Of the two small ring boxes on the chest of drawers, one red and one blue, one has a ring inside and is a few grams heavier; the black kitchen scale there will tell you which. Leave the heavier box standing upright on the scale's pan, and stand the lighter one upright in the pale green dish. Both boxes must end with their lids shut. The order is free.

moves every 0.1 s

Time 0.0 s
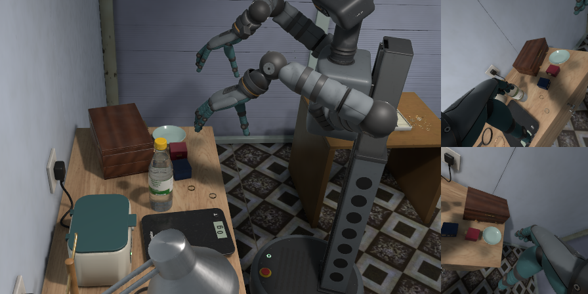C534 R508663592500600500403500524096t515488623i521606624m504606625r487607622l472604602e551629650 L511664513500600501597500476096t515512623i521394624m504394625r487393622l472396602e593631478

R501500501 L501499501
hold
Li501500500r500511501l500502501
Li502500500m501500500r500542494l502524507
Lm502500500r502564467l506554496
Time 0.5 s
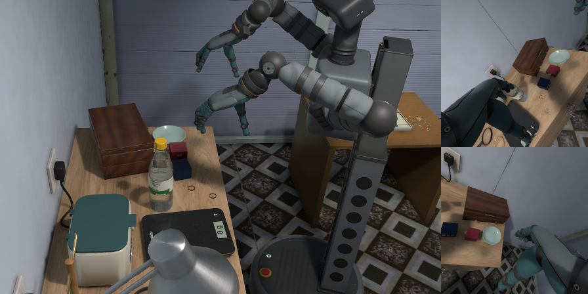C534 R508663592500600500403500524096t515488623i521606624m504606625r487607622l472604602e551629650 L511664513500600501597500476096t515512623i522395624m504394625r487421620l473410608e592631478

Li502500500r503552448l507562468
Lr502525456l504538454
Ll502512462
Lr500500495l500500484
Lr500499495l501500495
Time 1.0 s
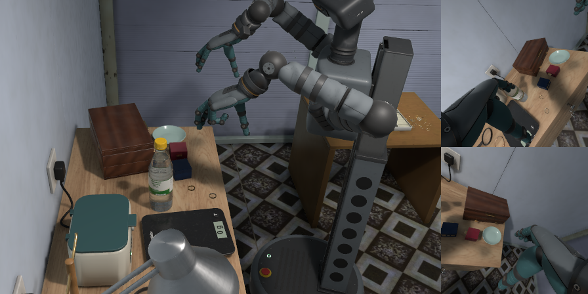C534 R508663592500600500403500524096t515488623i521606624m504606625r487607622l472604602e551629650 L511664513500600501597500476096t515512623i524395624m506394625r490461571l479461562e592631478

L502500500e495507496
Le489518491
Ll500500499e483525489
Le480526490
R502499501 Le480526491
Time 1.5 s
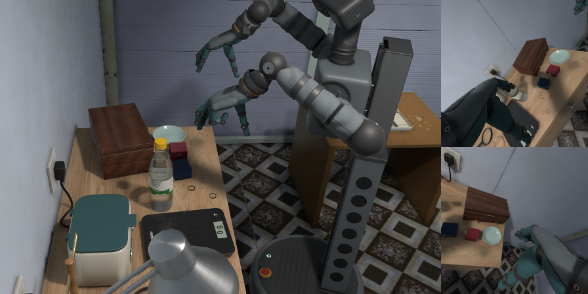C534 R508663592500600500403500524096t515488623i521606624m504606625r487607622l472604602e551629650 L511664513500600501597500476096t515512623i524395624m506394625r490460566l479461560e587641474

Le479524494
Le479523496
Le482518498
hold
hold
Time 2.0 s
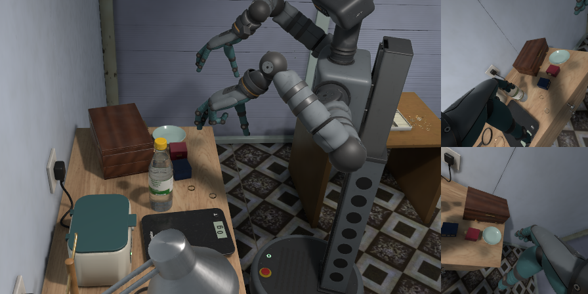C534 R508663592500600500403500524096t515488623i521606624m504606625r487607622l472604602e551629650 L511664513500600501597500476096t515512623i524395624m506394625r490460566l479461560e579651472

hold
L501499501
hold
R503496506e504496503 L498503506t500496501i500507501m500504500
R507487520e515489514 L492513519t500490501i500513501m500510500
R510479532e520489523 L486521532t500489501i500512501m500512500
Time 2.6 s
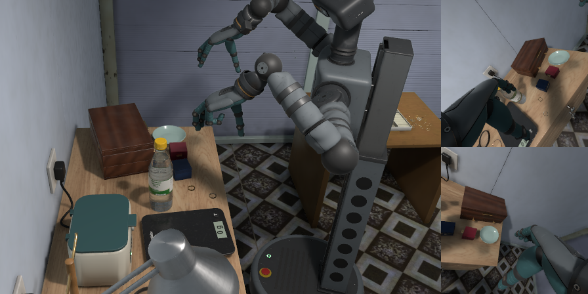C534 R509661596500600500403500524096t515488623i521606624m504606625r487607622l472604602e554626653 L509666516501600501597500476093t515508624i524402626m506398625r490460566l479461560e575652472

R511476537 L482526539500499501500t500494500i500504500m500511500
R510478534 L480528540500497501500t500495500i500502500m500505500
R509484525 L479529540500494500500m500501500
R506489515 L480528541500491500500t500489501i500506500m500503500r500500498l500499498
R504495507 L481528541500489501500t500498500i500499500m500501500r500500499l501500500e458523535
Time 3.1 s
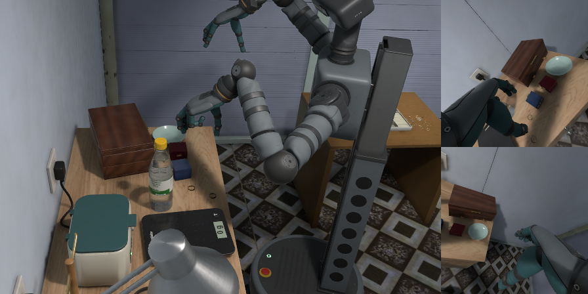C534 R512651612500600500403500524096t515488623i521606624m504606625r487607622l472604602e562625664 L496683540501600501599499486071t515495625i524411626m506409625r490460565l478461559e545670483

L481528541500488501500i500499500e465514535
L480529540500487501500i500498500r500500501l500500501e469512536
L481529539500487501500e473514538
L483528536500489501500
L485524531500491501500
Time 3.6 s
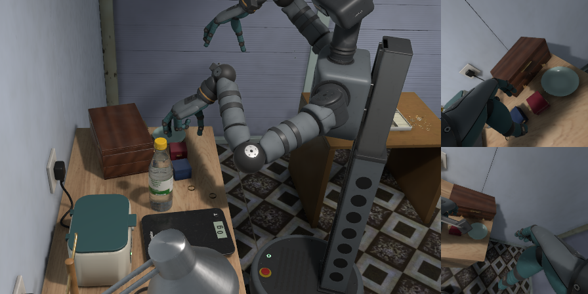C534 R513651612500600500403500524096t515488623i521606624m504606625r487607622l472604602e563624664 L484699560500600500600500509074t515497624i524408626m506409625r490460566l478461560e529678502

L489521524500493500500
L492518517500495500500
L496516510500497501500
L499512504500498501500
L500506501
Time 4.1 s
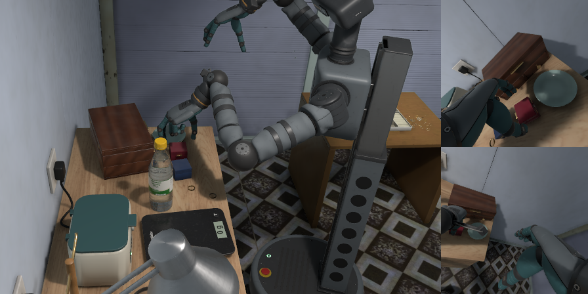C534 R513651612500600500403500524096t515488623i521606624m504606625r487607622l472604602e563624664 L480708567500600500599500517074t515497624i524408626m506409625r490460566l478461560e526683511

hold
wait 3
L502499500
R502499501 L502498500
hold
hold
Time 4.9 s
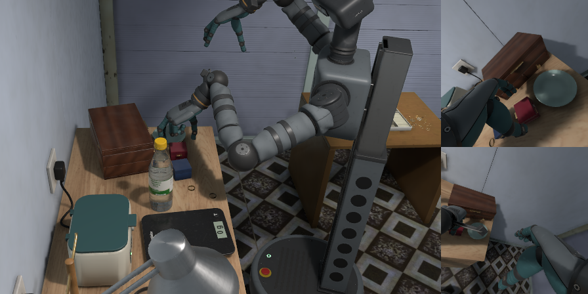C534 R513651612500600500403500524096t515488623i521606624m504606625r487607622l472604602e563624664 L480708567500600500599500516074t515497624i524408626m506409625r490460566l478461560e526683511

R502500500
hold
L501504500t500496500i500503500m500504500
L501516500i500504500
L501525500t500498500i500499500m500501500
L501526500t500491500i500503500m500504500r500500499l501500499
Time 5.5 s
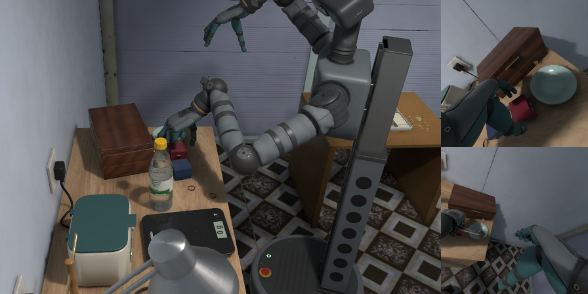C534 R513651612500600500403500524096t515488623i521606624m504606625r487607622l472604602e563624664 L480715567500600500599500516068t515494624i524410626m506412625r490460566l478461560e527686510

L501520500t500499500i500502500m501501500r500499500l501500500
L501513500r500499500
L501507500m500499500r500500501
L501503500t500502500
hold
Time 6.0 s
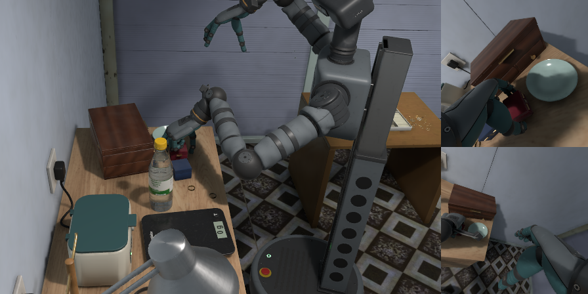C534 R513651612500600500403500524096t515488623i521606624m504606625r487607622l472604602e563624664 L480721566500600500599500517065t515493624i524413626m506413625r490460567l479461559e529689509

hold
L501499501500501500500t500498500i500501500m500502500
Lt500492500i500506500m500507500
Lt500488500i500511500m500512500
Lt500489500i500511500m500511500
Lt500497500i500501500m500501500r500500499
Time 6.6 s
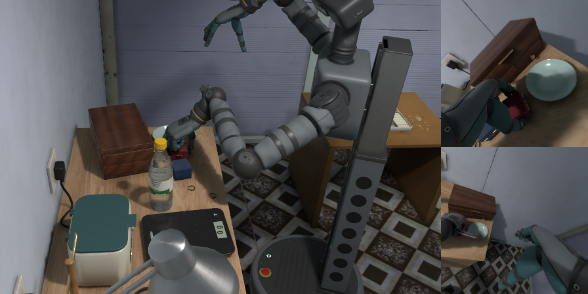C534 R513651612500600500403500524096t515488623i521606624m504606625r487607622l472604602e563624664 L480721567500600500599500516049t515486625i524421626m506422626r490460567l479461560e529689509

Lt500492499i500500499m500502499r500500497l500500498
Lt501486498i499503499m500504498
Li499505499m500506498r500500497l501500497
L502497501t501486498i499508499m500509498r500500497
L504487500499501500500r500500497l501500498
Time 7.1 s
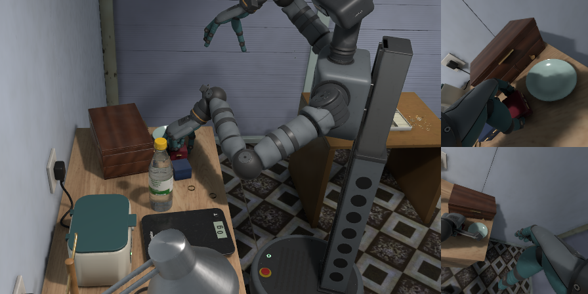C534 R513651612500600500403500524096t515488623i521606624m504606625r487607622l472604602e563624664 L480721567500600500599500516048t515483624i523420625m506421625r490460563l479461557e529689509

L506475497499504500500r500500497l500500498e496487496
L511468486500508500500t500486498r500500497l500500498
L517467472500512500500
L519475460500515500500r500499497l500499498
L520484453500516499500
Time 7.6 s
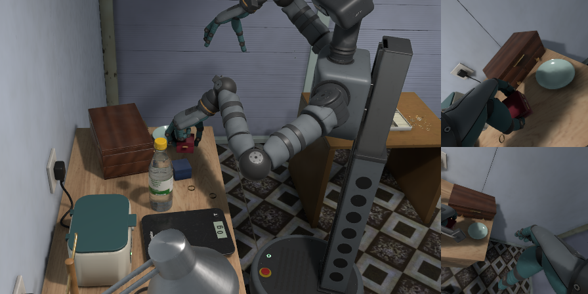C534 R513651612500600500403500524096t515488623i521606624m504606625r487607622l472604602e563624664 L487706556499600500600501498047t515484624i523421625m506422625r490460559l479460554e535680495

L520490451500517499500
L520493451500519499500i500507500r500499498l500499498
L518495453500518500500
L517495456500517500500
L516495456500517500500r499498499e553452489
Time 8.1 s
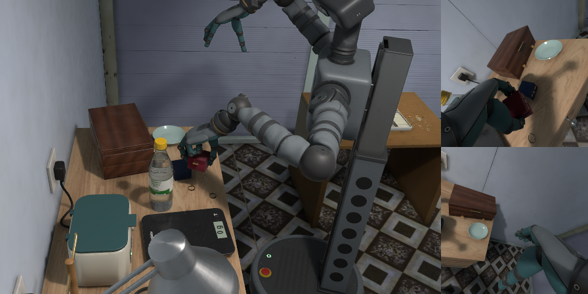C534 R513651612500600500403500524096t515488623i521606624m504606625r487607622l472604602e563624665 L497703532500600500595500468047t515484624i524421625m506422625r490459556l478459551e567656473

L514496454500516500500
L512496452500516500500
L510496451500516500500
L502497450500516500500
L494499450500516500500
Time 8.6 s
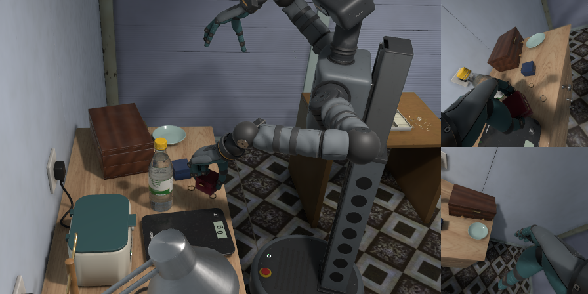C534 R513651612500600500403500524096t515488623i521606624m504606625r487607622l472604602e563625665 L503701503500600500580500440047t515484624i524421626m506422625r490457556l478459551e585646472

L484508457499512500500
L477520465499506500500
L479527477499503500500
L486528489
L493523496
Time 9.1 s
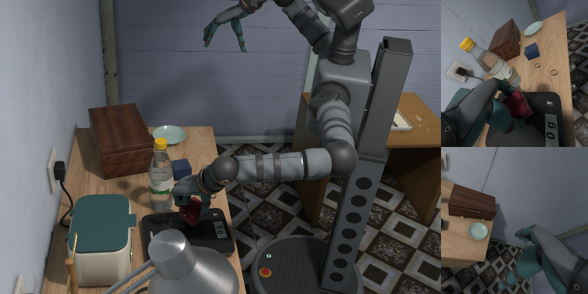C534 R513651612500600500403500524096t515488623i521606624m504606625r487607622l472604602e563625665 L494711486500600500572500430047t515484624i524421626m506422625r490457556l478459551e574654472

L497516499
L499509500
hold
hold
hold
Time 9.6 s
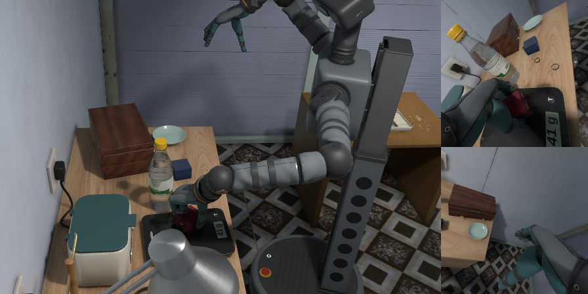C534 R513651612500600500403500524096t515488623i521606624m504606625r487607622l472604602e563625665 L492716486500600500572500431047t515484624i524421626m506422625r490457556l478459551e572656472

L501499500
Lt501491499i499504499m500505499
Lt500498500i500501500m500501500
Lt500501500i500499500m500499500
Lt500501500i500498500m500498500
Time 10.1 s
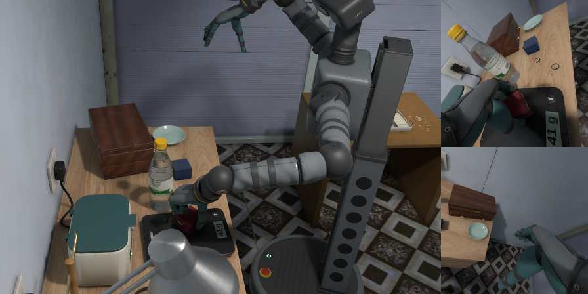C534 R513651612500600500403500524096t515488623i521606624m504606625r487607622l472604602e563625665 L492716486500600500572500431049t515485624i524421625m506421625r490457556l478459551e572656472

Lt500502500i500498500m500498500
Lt500502500i500497500m500498500
Lt500506500i500495500m500495500r500501502l500501502
Lt500505500i500496500m500496500r501503503l501503503
Li500498500r500502506l501502505
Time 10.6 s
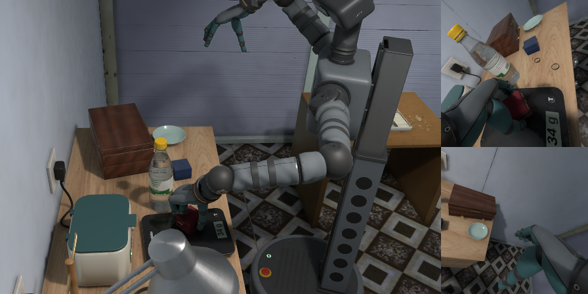C534 R513651612500600500403500524096t515488623i521606624m504606625r487607622l472604602e563625665 L492716486500600500572500431060t515490624i524415625m506416625r490459558l478460553e572656472

Lr500501504
Lr500500503
Lr500500502l500500502
Lr500500502
Lr500500502l500500502
Lr500500502
L502496501t500504500i500496500m500496500r500500502l501500502
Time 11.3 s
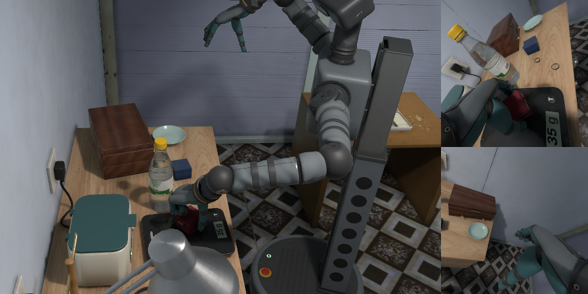C534 R513651612500600500403500524096t515488623i521606624m504606625r487607622l472604602e563625665 L492716486500600500572500431061t515491624i524415625m506415625r490460564l478461558e572656472

L503486501t500510500i500490500m500490500r500500502
L505475503t500513500i500488500m500487500l500500501
L511470508i500491500
L517473515499502501500
L523486526498506503500m500499500
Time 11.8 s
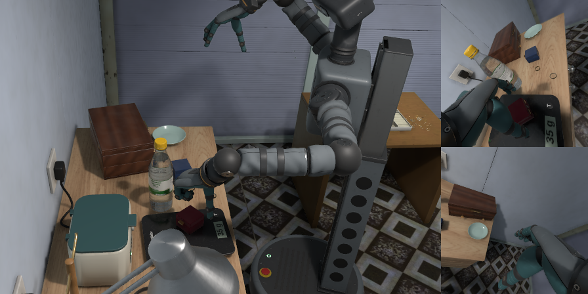C534 R513651612500600500403500524096t515488623i521606624m504606625r487607622l472604602e563625665 L497705489499600499571500430088t515505624i524402626m506402625r490460566l478461560e578652471

L523500536497508504500
L516505543497509504500
L506505547497511504500
L496502547497511505500
L489499545497511505500
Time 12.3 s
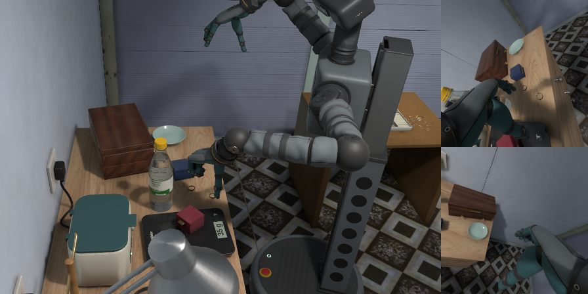C534 R513651612500600500403500524096t515488623i521606624m504606625r487607622l472604602e563625665 L501706512490599493557500418088t515505624i524402626m506402625r490460566l478461560e579651472

L484497545497512506500
L480496546497512506500
L479497547498511506500
L479498545498509506500
L482500538499507504500
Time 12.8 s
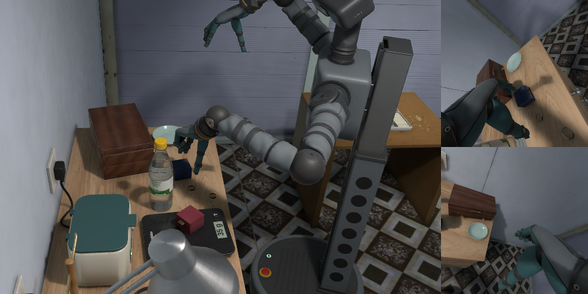C534 R513651612500600500403500524096t515488623i521606624m504606625r487607622l472604602e563625665 L489705536479597491539500408088t515505624i524402626m506402625r490460566l478461560e557665476

L487503530499505503500
L493508518
L497510508
L500506502
L501501501
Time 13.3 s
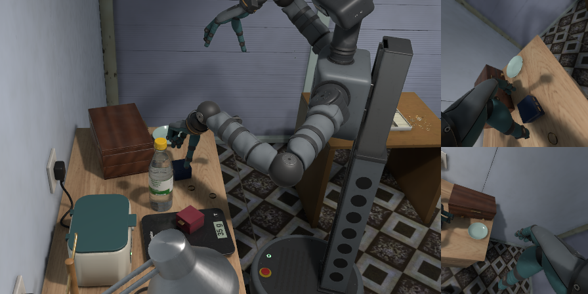C534 R513651612500600500403500524096t515488623i521606624m504606625r487607622l472604602e563624664 L484708545476597491535500406088t515505624i524402626m506402625r490460566l478461560e549671481

hold
hold
hold
L501512500t500499500m500501500
L501524499501501500500t500494500i500506500m500507500
L502526499t500488500i500511500m500512500
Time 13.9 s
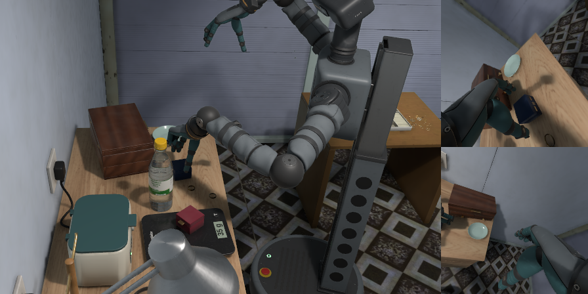C534 R513651612500600500403500524096t515488623i521606624m504606625r487607622l472604602e563624664 L484713545476597491534500406085t515503625i524403626m506404625r490460566l478461560e549672481

L502521500500501501500t500489500i500511500m500512500
L501514500t500490500i500510500m500512500e500501500
L501509501t500489500i500511500m500512500e498499501
L501503501t500490500i500511500m500511500e498499501
Lt500491500i500505500m500505500e499502501
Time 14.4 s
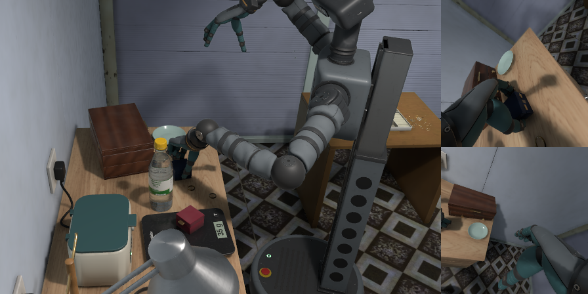C534 R513651612500600500403500524096t515488623i521606624m504606625r487607622l472604602e563625664 L484721545475597492534500406052t515488625i524419626m506421625r490460566l478461560e550672480

Lt500502500m500501500
Lt500496499i499502499m500503499r500500499
Lt500491498i499505499m500506498r500500497l501500498
Lt501485498i499507499m500507498
L502498500r500500497l501499497
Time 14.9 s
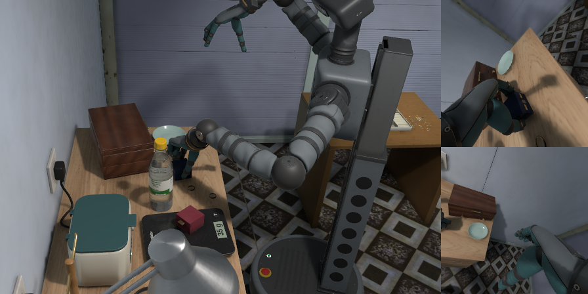C534 R513651612500600500403500524096t515488623i521606624m504606625r487607622l472604602e563625664 L484721544475597492534501406048t515486624i523423625m507424625r490460564l479461558e550672480

L503488499t501485498i500508499m500508498r500500497
L505478496l501500497
L513475483500499500500r500500497l500500498
L522477469500498500500l500500498
L528483461500497500500t500485498r500499497l500500498
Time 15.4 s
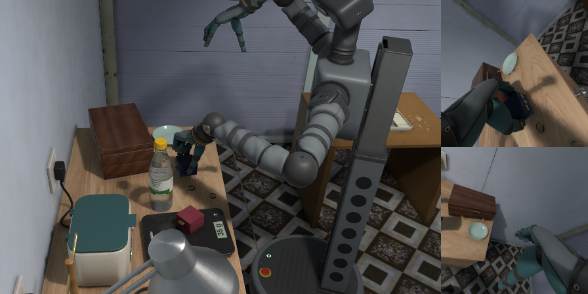C534 R513651612500600500403500524096t515488623i521606624m504606625r487607622l472604602e563625664 L489711537475597491535501406047t515486624i524424625m507424625r490460560l479461554e558665476

L528488458500496500500
L523491455500495499500r500499498l500499498
L516492452499495499500
L507491451499495500500t501485498r499499498
L499490451500495500500
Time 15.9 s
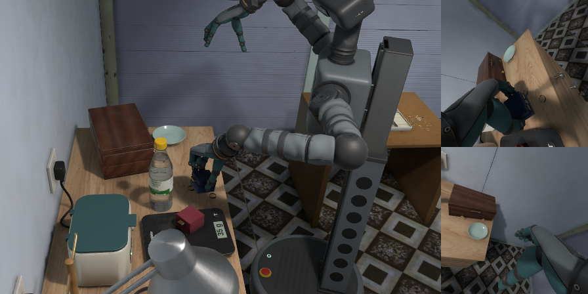C534 R513651612500600500403500524096t515488623i521606624m504606625r487607622l472604602e563625665 L500706512476596489543500410047t515486624i524424625m507424625r490458557l479460552e580649472

L492490454500495499500r499499499l500499499
L487490457500495499500
L481490458499495500500
L477490457499495500500
L474493457499495500500
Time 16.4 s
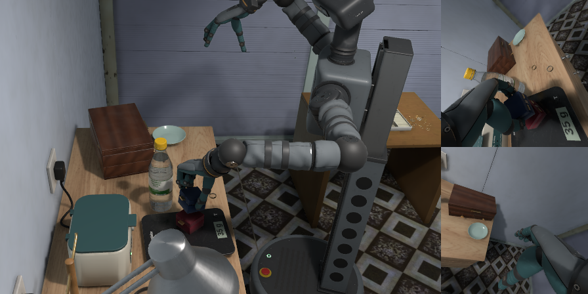C534 R513651612500600500403500524096t515488623i521606624m504606625r487607622l472604602e563625665 L492700487478597487552501414047t515486624i524424625m507424625r490458556l478459551e578651472

L474499458499494500500
L478513463499495500500
L483525471499496501500
L491530484499497501500
L498528496499498500500
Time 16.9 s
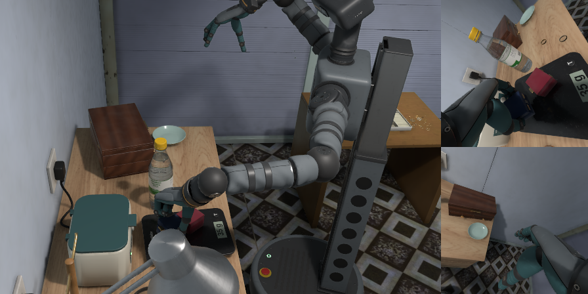C534 R513651612500600500403500524096t515488623i521606624m504606625r487607622l472604602e563625665 L481709469479597486558501419047t515486624i524424625m507424625r490458556l478459551e566659473

L501521502
L501514502
L501507501
hold
hold
